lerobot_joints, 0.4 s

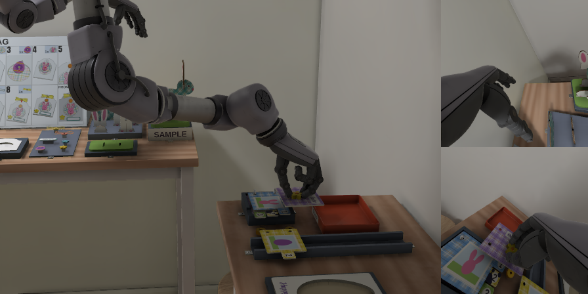R joints -14 20 89 -7 -46 48, 383 -452 76, 1 1 -100, 83 -56 0, 17, tips 15 31 124, 22 63 125, 5 62 124, -12 42 59, -27 39 53. L joints 23 23 88 24 -74 -1, 593 424 282, 0 0 -100, -100 0 0, 96, tips 15 12 123, 26 -105 124, 5 -106 125, -16 -106 122, -40 -102 103. Torso joints 731. Base. Camera -656 -1325 609, 65 69 -31, 73 -68 0
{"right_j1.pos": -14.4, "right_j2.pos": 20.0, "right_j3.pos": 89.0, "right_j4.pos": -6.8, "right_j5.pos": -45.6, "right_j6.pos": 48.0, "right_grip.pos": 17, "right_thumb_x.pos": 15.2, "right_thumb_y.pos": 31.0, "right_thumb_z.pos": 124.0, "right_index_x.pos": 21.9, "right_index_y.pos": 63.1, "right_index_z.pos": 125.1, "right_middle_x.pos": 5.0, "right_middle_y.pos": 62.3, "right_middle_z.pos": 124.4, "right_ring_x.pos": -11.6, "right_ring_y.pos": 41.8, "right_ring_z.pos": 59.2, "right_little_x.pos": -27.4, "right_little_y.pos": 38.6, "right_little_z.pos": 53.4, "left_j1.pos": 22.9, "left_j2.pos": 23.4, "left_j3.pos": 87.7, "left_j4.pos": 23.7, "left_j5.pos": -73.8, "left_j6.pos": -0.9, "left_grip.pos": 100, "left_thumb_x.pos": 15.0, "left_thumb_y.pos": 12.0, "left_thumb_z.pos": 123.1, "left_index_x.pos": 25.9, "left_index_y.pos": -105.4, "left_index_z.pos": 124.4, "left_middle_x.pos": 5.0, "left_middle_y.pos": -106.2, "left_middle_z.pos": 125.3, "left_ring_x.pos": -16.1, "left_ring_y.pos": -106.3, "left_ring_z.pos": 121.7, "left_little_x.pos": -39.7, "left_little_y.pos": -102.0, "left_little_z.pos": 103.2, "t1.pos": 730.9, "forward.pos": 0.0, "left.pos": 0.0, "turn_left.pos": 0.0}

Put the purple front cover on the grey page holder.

{"right_j1.pos": -9.6, "right_j2.pos": 30.6, "right_j3.pos": 77.4, "right_j4.pos": 6.7, "right_j5.pos": -37.8, "right_j6.pos": 44.2, "right_grip.pos": 2, "right_thumb_x.pos": 15.9, "right_thumb_y.pos": 35.5, "right_thumb_z.pos": 122.9, "right_index_x.pos": 21.9, "right_index_y.pos": 60.3, "right_index_z.pos": 124.0, "right_middle_x.pos": 5.0, "right_middle_y.pos": 61.5, "right_middle_z.pos": 124.5, "right_ring_x.pos": -11.4, "right_ring_y.pos": 41.1, "right_ring_z.pos": 58.6, "right_little_x.pos": -27.4, "right_little_y.pos": 39.6, "right_little_z.pos": 52.4, "left_j1.pos": 22.9, "left_j2.pos": 23.4, "left_j3.pos": 87.7, "left_j4.pos": 23.7, "left_j5.pos": -73.8, "left_j6.pos": -1.0, "left_grip.pos": 100, "left_thumb_x.pos": 15.0, "left_thumb_y.pos": 12.0, "left_thumb_z.pos": 123.1, "left_index_x.pos": 25.9, "left_index_y.pos": -105.4, "left_index_z.pos": 124.4, "left_middle_x.pos": 5.0, "left_middle_y.pos": -106.2, "left_middle_z.pos": 125.3, "left_ring_x.pos": -16.1, "left_ring_y.pos": -106.3, "left_ring_z.pos": 121.7, "left_little_x.pos": -39.7, "left_little_y.pos": -102.0, "left_little_z.pos": 103.2, "t1.pos": 730.9, "forward.pos": 0.0, "left.pos": -0.1, "turn_left.pos": 0.0}
